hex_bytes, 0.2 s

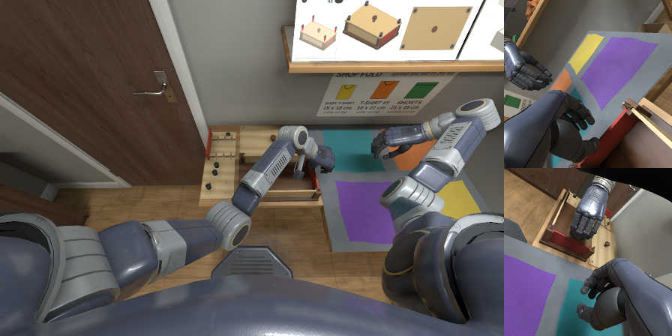R 470 552 368, 1 100 0, -96 0 28, 15, tips 15 32 124, 21 62 125, 3 62 125, -13 62 122, -27 64 109. L 252 609 342, 13 98 18, -98 9 18, 20, tips 15 -29 125, 21 -64 125, 4 -64 125, -12 -65 121, -28 -67 109. Base. Head 0 60. Camera 725, 0 87 50, 100 0 0

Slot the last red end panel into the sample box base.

800800800800800800D788008008008008008008008008008008008008008008007A58A86DA800800800CBB800800800800800800800800800800800800800800800800800800800800
